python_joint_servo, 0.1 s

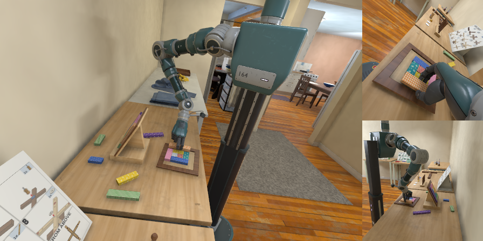R joints -30 76 -65 119 -67 -38 108, 97 -236 44, 0 -1 -100, 88 47 -1, 25, tips 15 27 124, 24 67 125, 6 67 125, -10 42 56, -22 42 51. Torso joints 904. Base. Camera 762 150 577, -76 -47 -44, -58 80 16
arm.servo_j([-0.525, 1.325, -1.132, 2.075, -1.163, -0.672, 1.892])
arm.gripper.move(0.025)
arm.move_thumb(0.015, 0.027, 0.124)
arm.move_index(0.024, 0.067, 0.125)
arm.move_middle(0.006, 0.067, 0.125)
arm.move_ring(-0.010, 0.042, 0.056)
arm.move_little(-0.022, 0.042, 0.051)
torso.move(0.904)
base.move(0.000, 0.000, 0.000)

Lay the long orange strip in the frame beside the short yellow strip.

arm.servo_j([-0.518, 1.305, -1.128, 2.054, -1.164, -0.664, 1.892])
arm.gripper.move(0.010)
arm.move_thumb(0.016, 0.040, 0.120)
arm.move_index(0.023, 0.060, 0.123)
arm.move_middle(0.006, 0.061, 0.123)
arm.move_ring(-0.011, 0.042, 0.056)
